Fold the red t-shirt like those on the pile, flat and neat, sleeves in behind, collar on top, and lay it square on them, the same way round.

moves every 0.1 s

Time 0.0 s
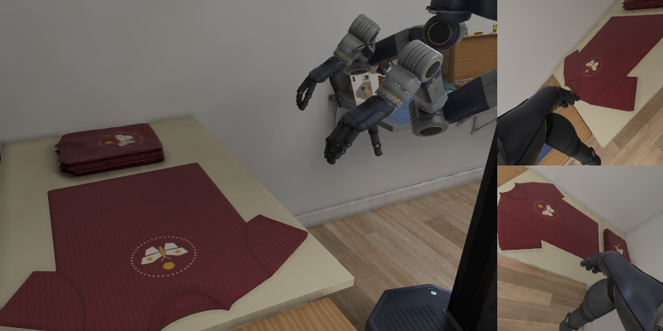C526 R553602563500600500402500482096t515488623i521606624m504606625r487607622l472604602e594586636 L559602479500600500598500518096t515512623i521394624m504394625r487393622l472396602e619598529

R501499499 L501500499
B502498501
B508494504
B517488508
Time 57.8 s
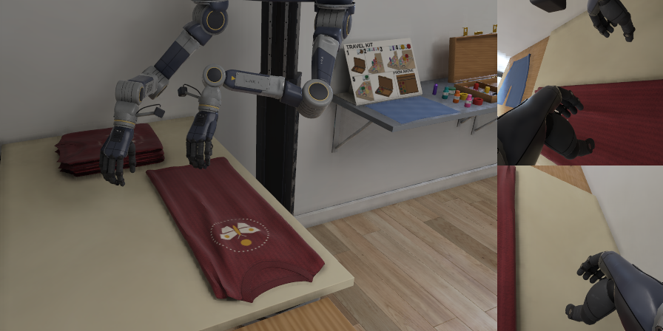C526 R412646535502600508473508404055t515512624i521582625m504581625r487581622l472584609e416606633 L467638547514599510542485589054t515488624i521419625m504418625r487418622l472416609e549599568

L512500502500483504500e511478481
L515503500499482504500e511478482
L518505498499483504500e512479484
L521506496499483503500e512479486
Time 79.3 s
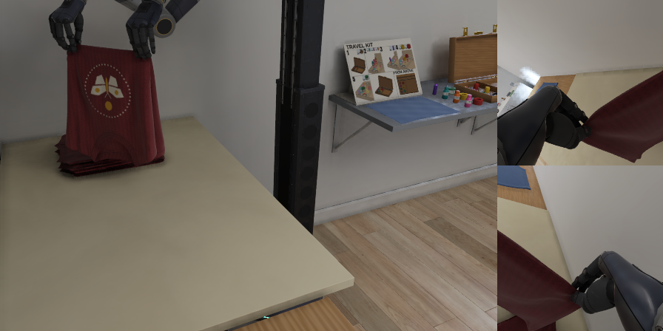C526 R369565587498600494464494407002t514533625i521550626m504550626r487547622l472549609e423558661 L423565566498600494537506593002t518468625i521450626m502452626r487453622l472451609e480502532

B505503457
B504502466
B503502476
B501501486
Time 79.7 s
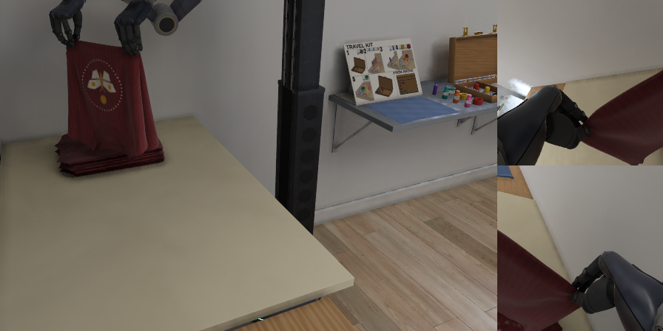C526 R363565602498600494454494411002t513533625i521550626m504551626r487547622l472549609e424558670 L414565575498600495547506588002t518468625i521450626m502452626r487453622l472451609e467502536

hold
hold
hold
hold
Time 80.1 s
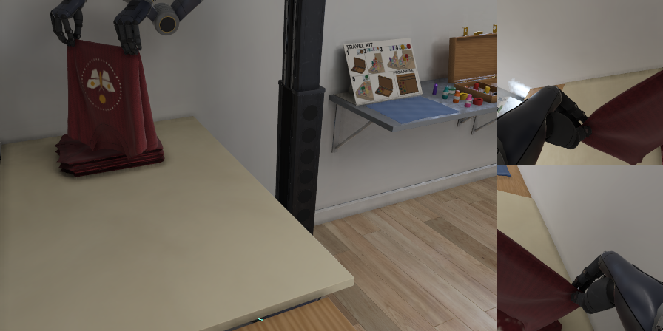C526 R363565603497600495453494412002t513533625i521550626m504551626r487547622l472549609e425558671 L414565576497600495547506588002t518468625i521450626m502452626r487453622l472451609e466502536

hold
hold
hold
hold
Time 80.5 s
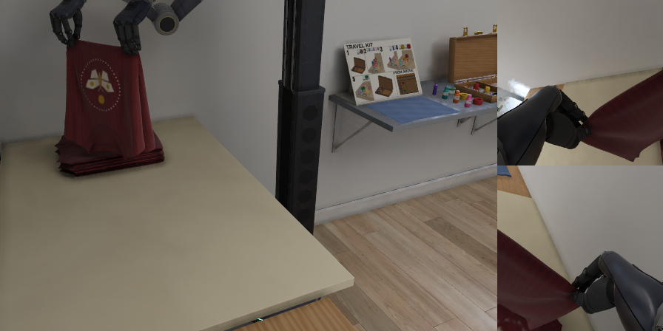C526 R363565603498600495453494412002t513533625i521550626m504551626r487547622l472549609e425558671 L413565576498600495547506588002t518468625i521450626m502452626r487453622l472451609e466502536

hold
hold
hold
hold
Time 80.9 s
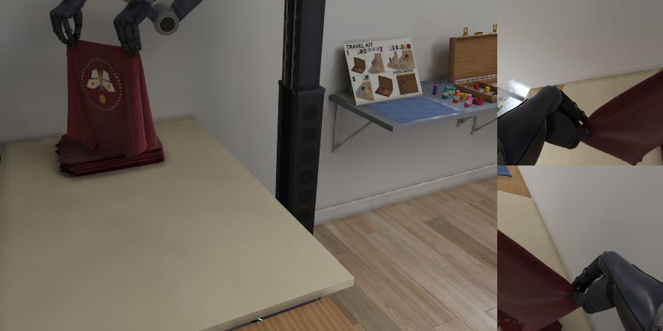C526 R363565603497600495453494412002t513533625i521550626m504551626r487547622l472549609e425558671 L414565576498600495547506588002t518468625i521450626m502452626r487453622l472451609e466502536

hold
hold
hold
hold
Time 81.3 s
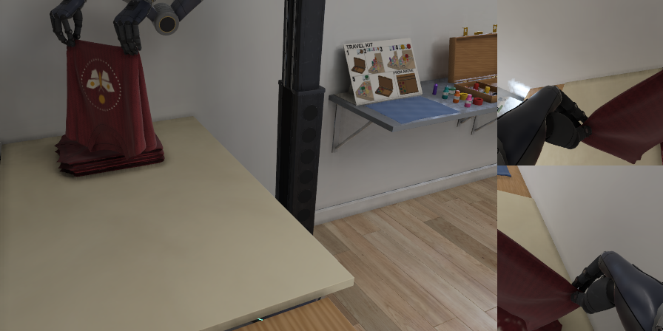C526 R363565603497600495453494412002t513533625i521550626m504551626r487547622l472549609e425558671 L414565576498600495547506588002t518468625i521450626m502452626r487453622l472451609e466502536

hold
hold
hold
hold
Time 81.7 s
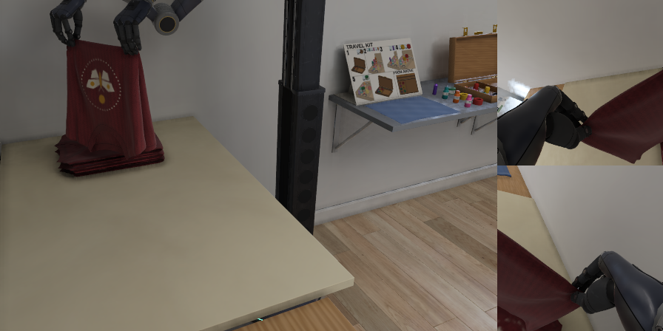C526 R363565603497600495453494412002t513533625i521550626m504551626r487547622l472549609e425558671 L414565576498600495547506588002t518468625i521450626m502452626r487453622l472451609e466502536

hold
hold
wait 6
R499498502500501500500 L498499500
R497497503499502501500 L495498500499501501500
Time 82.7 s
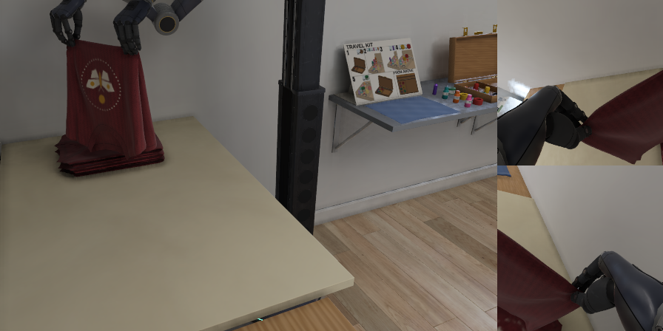C526 R363565604498600495453494412002t513533625i521550626m504551626r487547622l472549609e424557671 L413565576498600495547506588002t518468625i521450626m502452626r487453622l472451609e466503536

R494497505499503501500 L493497501499502501500
R492496506499503501500 L490496501498503501500
R491495507498503502500 L487495501498504502500
R489495508497504502500 L485495501498504502500
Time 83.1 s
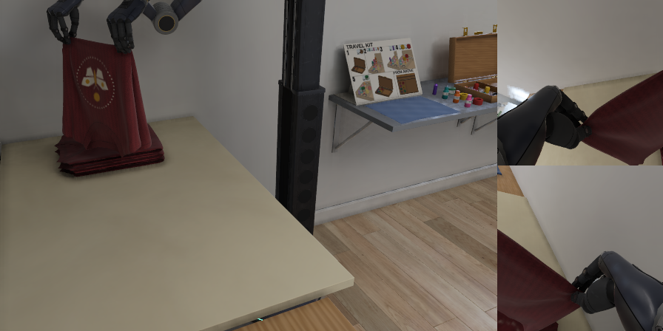C526 R359564606495600493449491414002t513533625i521550626m504551626r487547622l472549609e424557671 L408564576495600492551509586002t518468625i521450626m502452626r487453622l472451609e465502538

R488495509497505502500 L484496501497504502500
R487495510497505502500 L482496501497505502500e494496509
R486496510497505502500 L480496501497506502500
R485497510497506502500 L478496501497506503500
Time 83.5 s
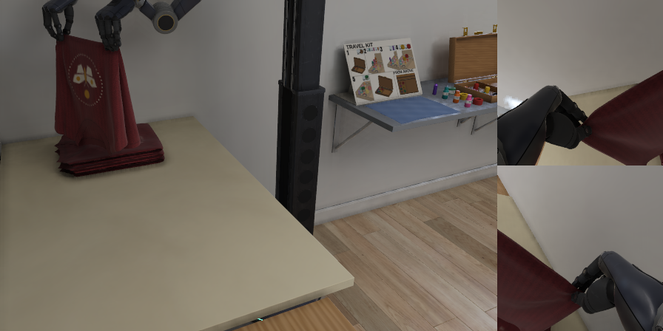C526 R352562610492599489443486419002t513533625i521550626m504551626r487547622l472549609e424557673 L399562576492599489557514581001t518468625i521450626m502452626r487453622l472451609e462501541

R484498511497507503500 L476498501497506503500
R483498512497507503500 L475499501497507503500
R483499512497507503500 L474499501497507503500e494500509
R482498512497507503500 L473498501497507503500
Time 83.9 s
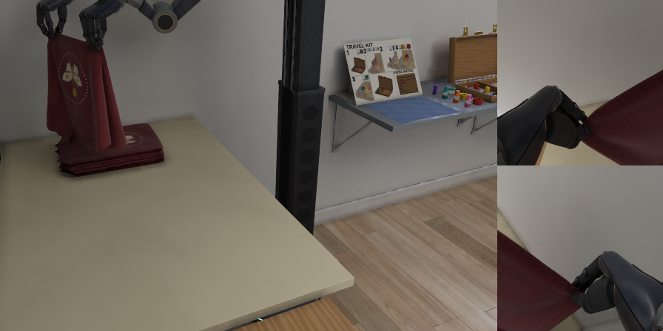C526 R344562614487598485436480426002t513533625i521550626m504551626r487547622l472549609e423557675 L387562577487598485564520574001t519467625i521450626m502452626r487453622l472451609e460501544

R482499512497507503500 L472498501497508504500
R482498512497508504500 L472499501497508504500
R483498511497508504500 L472499500497508504500
R483499511497508503500 L471499500498508504500e494504510
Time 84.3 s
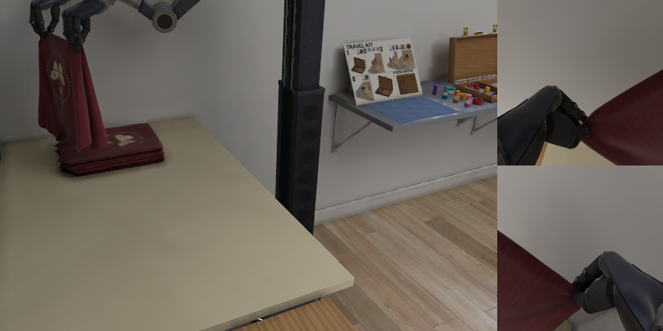C526 R334562620480596482429474435002t513533625i521550626m504551626r487548622l472549609e423557676 L373562577481596482572526565001t519467625i521449626m502452626r487453622l472451609e457503548

R483499510497508503500 L472499500498507504500e494503511
R484499509497507504500 L472498499497507504500
R484499508498507504500 L473499499497507504500
R485500507498507504500 L474500498498507504500
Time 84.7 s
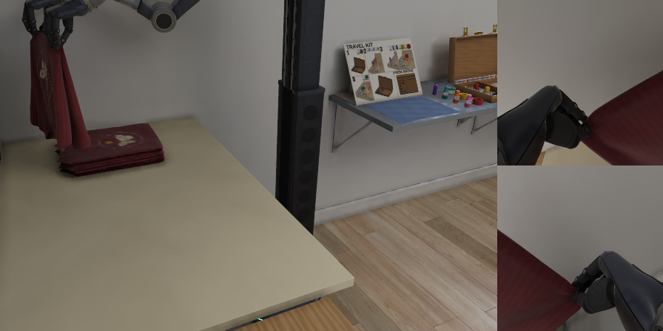C526 R326562624474595481423468445002t512534625i521550626m504551626r487548622l472549609e423556676 L359562577474595481577532555001t519467625i521449626m502452626r487453622l472451609e455505553

R486499505498507504500 L475500497498507504500
R486500504498507503500 L476501498498507504500
R487500503498506504500 L477501498499506504500e495508512
R488501503498505504500 L479501497499505504500e493508514
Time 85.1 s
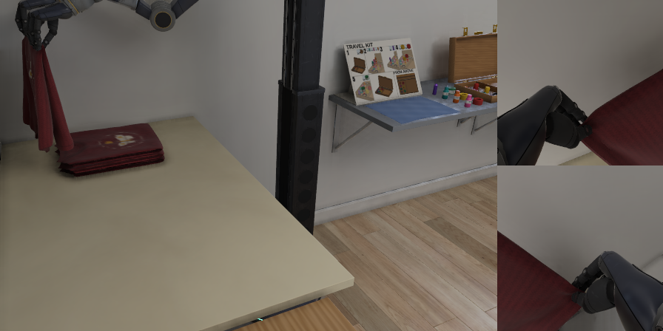C526 R318562626467592481420462454002t512534625i521550626m504551626r487548622l472549609e422555675 L347562576468593481580538546001t520467625i521449626m502452626r487453622l472451609e452509557

R489501502499505503500 L481501497498505503500e494510514
R491500501499504503500 L483501498499504503500e495510514
R493501501499503503500 L486502498499504503500
R494501502499503502500 L488501497499503503500
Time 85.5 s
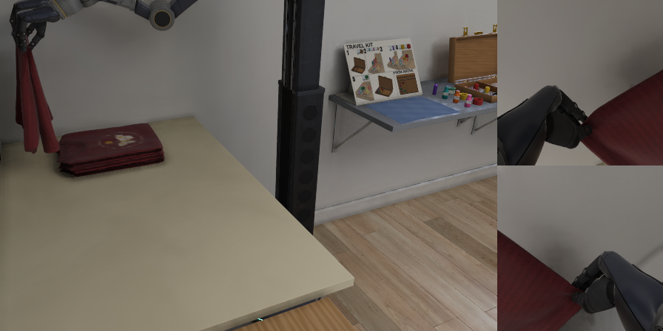C526 R313563627462591481419458459002t512534625i521550626m504552626r487548622l472549609e422555674 L338563575463591481582542540001t520467625i521449626m502452626r487453622l472451609e451512563

R495500501499503502500 L491500498500502502500
R497499500 L495500498500502502500
R500499500500501501500 L499499499
hold
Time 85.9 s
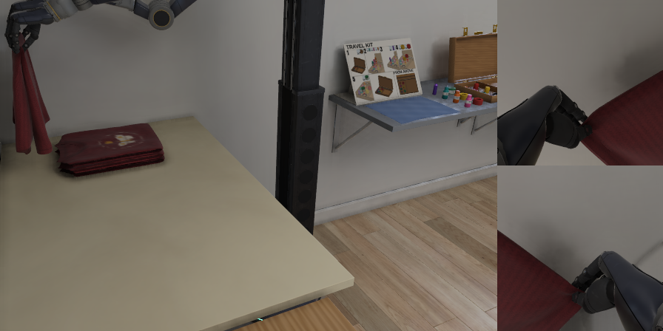C526 R311564627460590482419456462002t512534625i521550626m504552626r487548622l472549609e421554674 L334564575460590482582544538001t520467625i521449626m502452626r487453622l472451609e450514565

hold
hold
hold
hold
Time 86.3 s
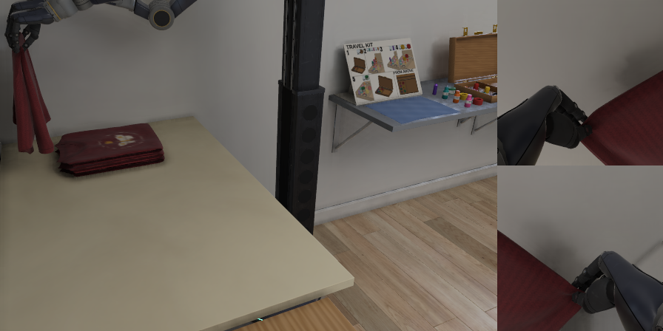C526 R311564627460590482419456462002t512534625i521550626m504552626r487548622l472549609e421554674 L334564575460590482582544538001t520467625i521449626m502452626r487453622l472451609e450514565

L504498499
hold
hold
hold
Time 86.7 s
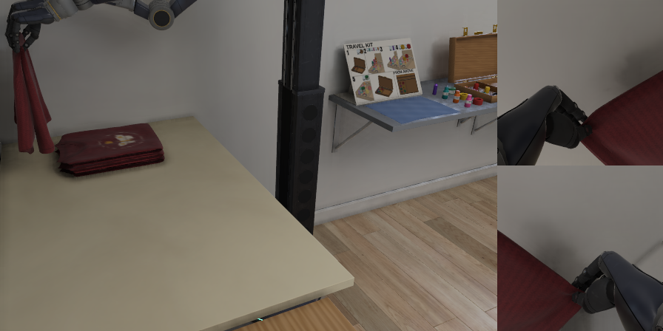C526 R311564627460590482419456462002t512534625i521550626m504552626r487548622l472549609e421554674 L335563575460590482582544538001t520467625i521449626m502452626r487453622l472451609e450514565

hold
hold
hold
hold
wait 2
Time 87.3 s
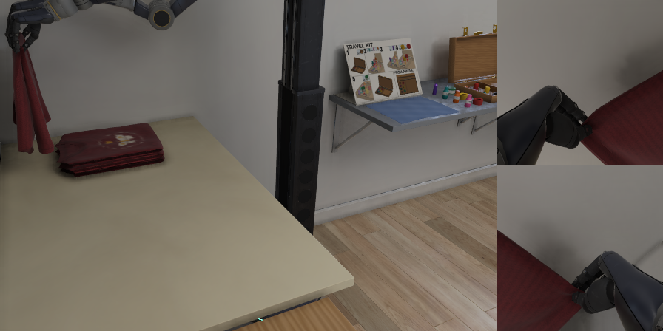C526 R311564627460590482419456462002t512534625i521550626m504552626r487548622l472549609e421554674 L335563575460590482582544538001t520467625i521449626m502452626r487453622l472451609e450514565

hold
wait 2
R504504501 L505504501
R506509501 L507509501
R507512502 L508512502
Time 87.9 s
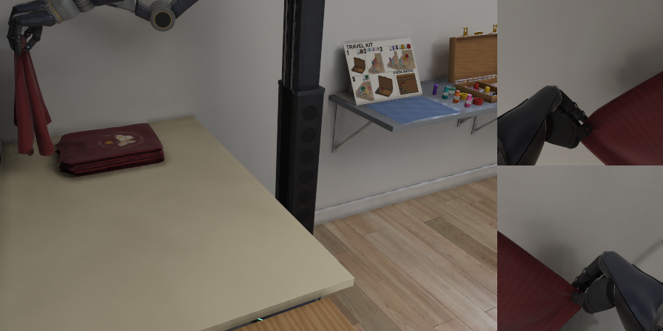C526 R312566628460590482419456462002t512534625i521550626m504552626r487548622l472549609e423556674 L336566575460590482582544538001t520467625i521449626m502452626r487453622l472451609e450515564

R508512503 L509513502
R510513504 L510514503
R511513504 L511513504
R513513505 L514513504e501501497
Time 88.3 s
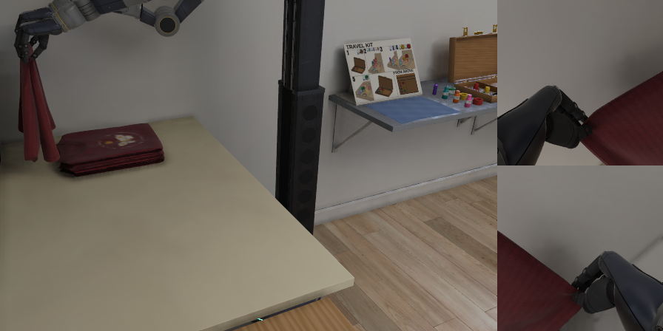C526 R315572629460590482419456462002t512534625i521550626m504552626r487548622l472549609e426561676 L339572577460590482582544538001t520467625i521449626m502452626r487453622l472451609e451517562

R515513505500500499500 L516513505e500501497
R517512506 L517512506500500499500
R518512508 L519513507
R519513508 L520513508
